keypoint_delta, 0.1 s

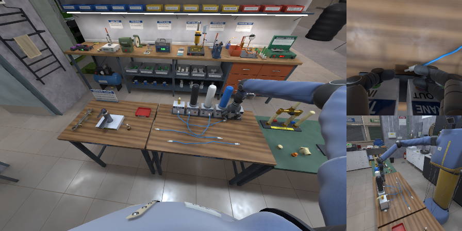R 513 818 712, 0 100 -1, -99 0 13, 40, tips 0 -32 159, 15 30 160, -15 31 160. Base. Camera 859, 0 74 68, 100 1 0

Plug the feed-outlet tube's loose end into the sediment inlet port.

R503525499505500500496500501t500500500i500500500m500500500 B500500500
